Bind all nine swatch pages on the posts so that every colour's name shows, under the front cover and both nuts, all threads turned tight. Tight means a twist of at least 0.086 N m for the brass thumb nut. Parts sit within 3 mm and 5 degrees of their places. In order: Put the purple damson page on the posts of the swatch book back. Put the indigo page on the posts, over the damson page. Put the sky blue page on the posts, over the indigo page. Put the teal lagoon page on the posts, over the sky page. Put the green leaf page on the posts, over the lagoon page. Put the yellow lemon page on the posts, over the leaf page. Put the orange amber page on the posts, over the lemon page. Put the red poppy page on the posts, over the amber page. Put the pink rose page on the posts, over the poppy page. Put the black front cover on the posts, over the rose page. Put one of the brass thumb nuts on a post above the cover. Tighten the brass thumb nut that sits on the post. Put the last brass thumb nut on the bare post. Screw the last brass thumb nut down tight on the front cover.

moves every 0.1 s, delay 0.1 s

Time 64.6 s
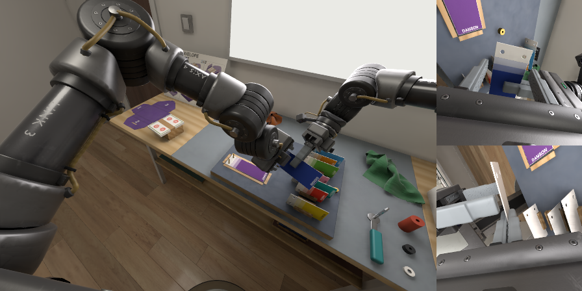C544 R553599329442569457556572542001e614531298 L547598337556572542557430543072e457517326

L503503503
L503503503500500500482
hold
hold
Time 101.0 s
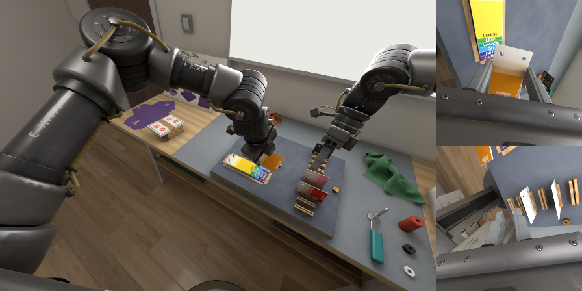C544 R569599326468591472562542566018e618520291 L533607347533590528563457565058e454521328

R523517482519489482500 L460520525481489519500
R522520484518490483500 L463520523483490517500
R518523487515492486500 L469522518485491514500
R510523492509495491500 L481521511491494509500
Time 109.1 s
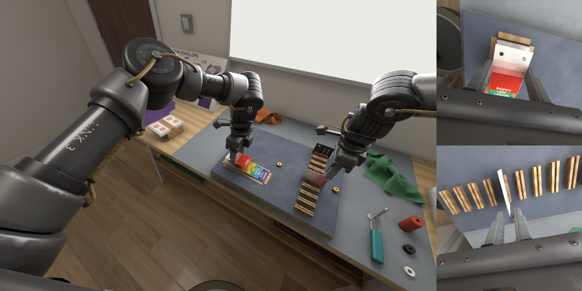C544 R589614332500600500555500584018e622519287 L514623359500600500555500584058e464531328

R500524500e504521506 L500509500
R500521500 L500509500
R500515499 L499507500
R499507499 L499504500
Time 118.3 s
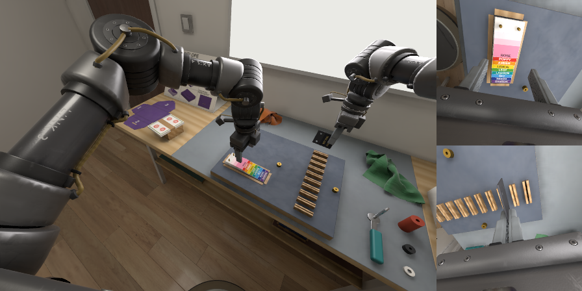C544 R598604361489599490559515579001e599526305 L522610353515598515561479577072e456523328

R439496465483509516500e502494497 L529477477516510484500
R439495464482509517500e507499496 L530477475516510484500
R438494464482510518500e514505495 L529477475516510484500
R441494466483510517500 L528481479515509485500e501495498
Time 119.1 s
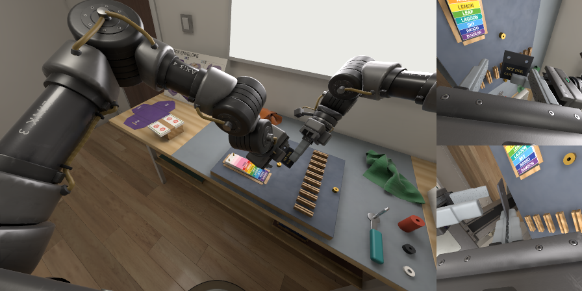C544 R553600335446573459557568546001e607529302 L544597338555572541558431543072e452518327

R491499495 L503504503
R498499499500501501500
L500500499501500499500
R500500500
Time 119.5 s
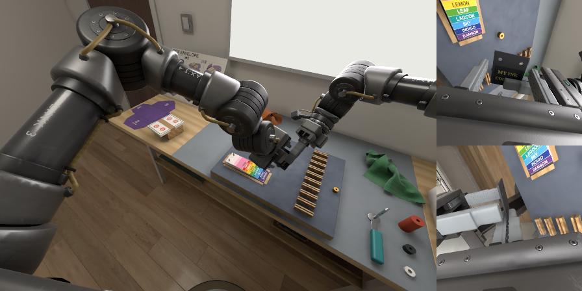C544 R550599333442570457556572542001e610532301 L546598339556572541558431543072e454520328

L500500500500500500500
hold
hold
L502502500
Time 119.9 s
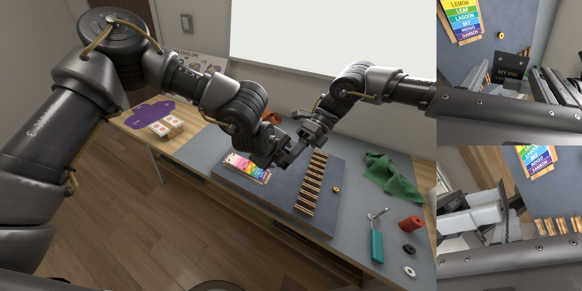C544 R550599333442570458556572542001e610532301 L546598339556572542558430543072e454520328

L504504501500500500482
hold
hold
hold
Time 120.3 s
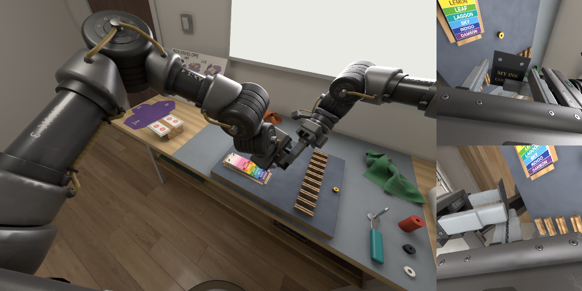C544 R550599333442570458556572542001e610532301 L547599339556572542558430543062e455521328

hold
hold
R500500500500500500516 L500500500500500500496
hold
hold
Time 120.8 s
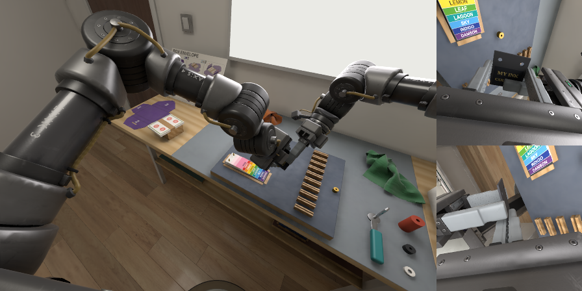C544 R550599333442570458556571542002e610532301 L547599339556572542558430543058e455521328

hold
R500499500
R504495503
R509490506 L499500500
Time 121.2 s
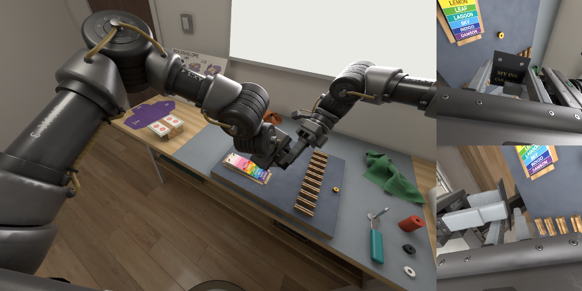C544 R550599333442570458556572542017e610532301 L547599339556572542558430543058e455521328

R517484511502499498500 L494503503497498503500
R524482513504497495500 L487507508494496506500
R526491511510494490500 L477512516489494510500
R524504506514492486500 L467517521485491514500
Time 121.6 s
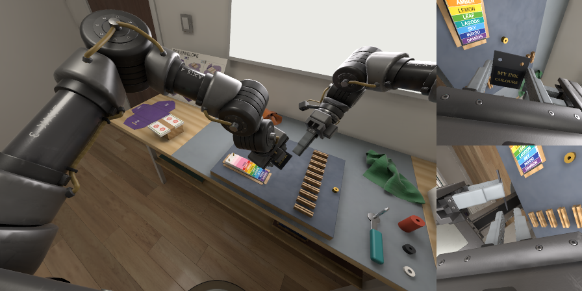C544 R558593338447574459558567547017e605525302 L543601342550577539560436549058e454521328

R524512503517490484500 L462520524482489517500
R525513503518490483500 L460521524481489519500e504501500
R525512503519490482500 L460521524481489519500
R524511503519490482500 L460520524482489519500
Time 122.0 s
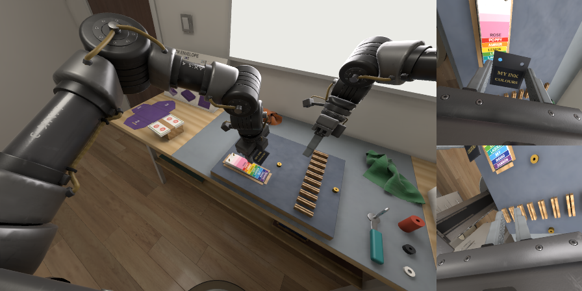C544 R568598339470592474562540568017e606517298 L528610351525594523563466570058e452522329

R523511503518490483500 L462521521483489517500
R522510504516491484500 L468521518485491514500
R517507503512493488500 L480521511490494509500
R511504502508495492500 L492519505
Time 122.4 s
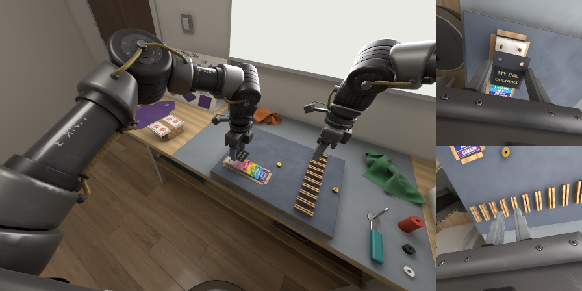C544 R577602341495600495557507582017e610512293 L513618359502600502556497583058e460528329

R505501501504497496500 L497511501500499502500
R501500500502499498500 L499504500
hold
hold
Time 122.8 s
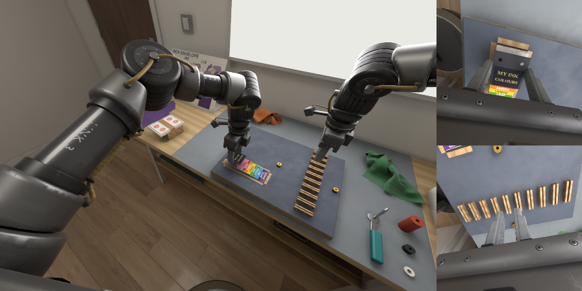C544 R579603341500600500554499584017e611511292 L512622360500600500555500584058e463532329

hold
R498501501500499500500 L500504500
R496502502500497500500 L500508500
R494503504500495500500 L500511499
R493504505500495500503 L500510500
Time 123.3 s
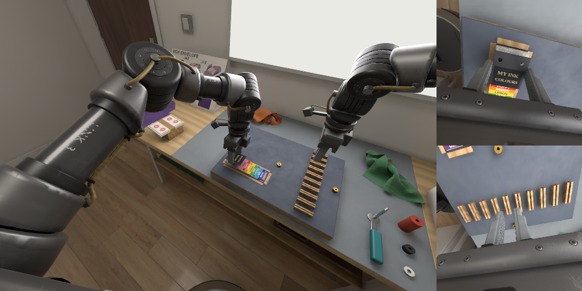C544 R578603342500600501553499585017e610512293 L512624360500600500555500584058e463533329

R491505506500494500500 L499506500
R488506507500494500503e494511510 L500502500500500500514
R485508509500494500500
R483510511500495500503 L500499500
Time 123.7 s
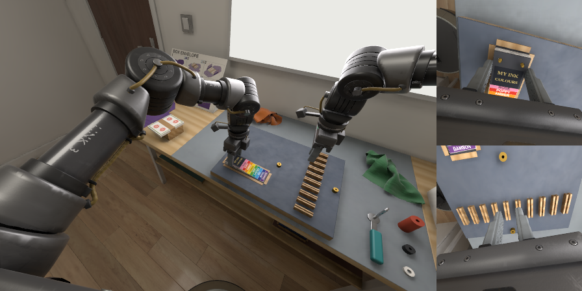C544 R575605344500600500546500589022e607514296 L512627360500600500555500584058e463535329

R481511513500495500500 L499492500
R479512513500494500500 L498482501
R479512513500494500500 L494468506
R480512513500495500504 L488459514
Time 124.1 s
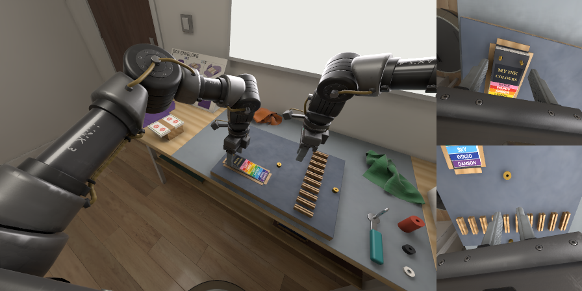C544 R567610349500600500539500592025e600518301 L512623360500600500555500584072e462533329

R482513512500495500500 L477460527e490475495
R484514511501495500500 L467469538e491482496
R488516508501494500500 L461473544
R492515506500494500500 L461475545
